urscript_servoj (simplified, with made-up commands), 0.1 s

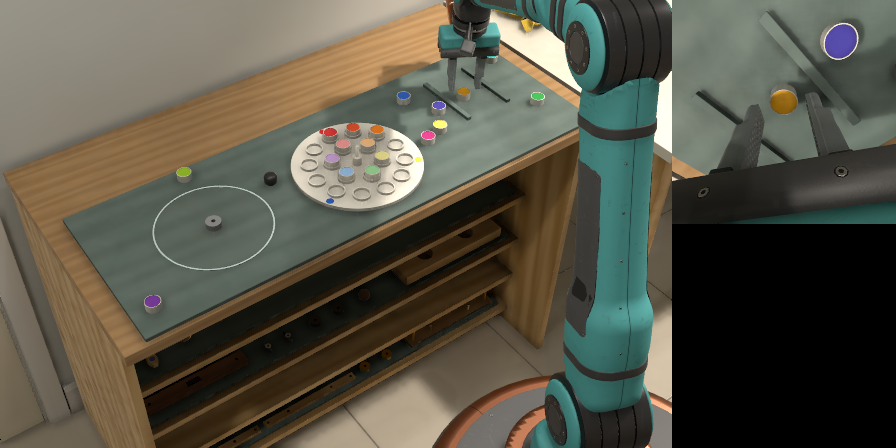R joints 9 12 103 0 65 9, 741 -108 46, 0 0 -100, 31 95 0, 40. Camera -590 687 1123, 68 -26 -69, -38 -93 -2
servoj([0.1584, 0.2114, 1.7925, 0.0029, 1.1332, 0.1583])
rq_move(162)

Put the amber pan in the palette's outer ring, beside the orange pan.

servoj([0.1576, 0.2185, 1.8094, 0.0030, 1.1088, 0.1591])
